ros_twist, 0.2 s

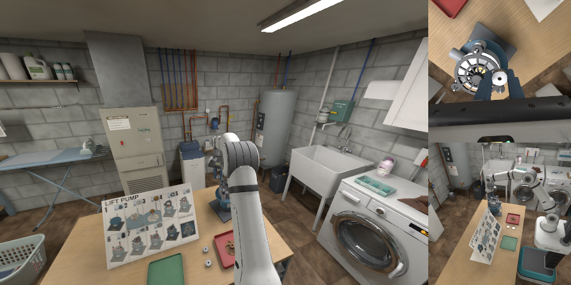R 674 -126 256, 0 1 -100, 61 80 1, 24. Base. Camera 12 121 780, 87 -29 -39, -32 -95 0

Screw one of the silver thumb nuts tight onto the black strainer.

twist: {linear: {x: 0.152, y: -0.137, z: 0.000}, angular: {x: 0.00, y: 0.00, z: 0.54}}
gripper: {position: 0.000}
cmd_vel: {linear: {x: 0.000, y: 0.000}, angular: {z: 0.00}}
